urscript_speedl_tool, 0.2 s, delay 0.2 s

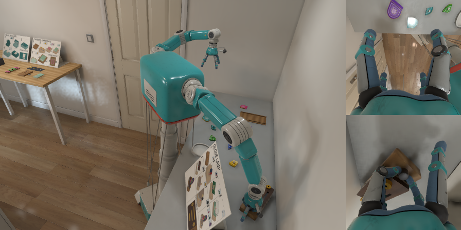R 411 1013 649, 10 99 10, -73 0 69, 18, tips 0 -15 123, 80 0 121, 0 16 123, -77 0 121. L 290 619 1558, 0 100 0, 45 0 -89, 126, tips 0 73 123, 73 0 123, 0 -73 123, -73 0 123. Base. Camera 1058, 1 57 82, 100 -2 0

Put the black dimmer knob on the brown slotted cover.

speedl(in_tool([0.000, 0.000, 0.000, 0.00, 0.00, 0.00]), a=5) # right
rq_move(201) # right
set_thumb([0.000, -0.008, 0.000]) # right
set_index([0.000, 0.000, 0.000]) # right
set_middle([0.000, 0.012, 0.001]) # right
set_ring([0.000, 0.000, 0.000]) # right
speedl(in_tool([0.000, 0.000, 0.000, 0.00, 0.00, 0.00]), a=5) # left
rq_move(0) # left
set_thumb([0.000, 0.000, 0.000]) # left
set_index([0.000, 0.000, 0.000]) # left
set_middle([0.000, 0.000, 0.000]) # left
set_ring([0.000, 0.000, 0.000]) # left
set_base([0.000, 0.000, 0.00])
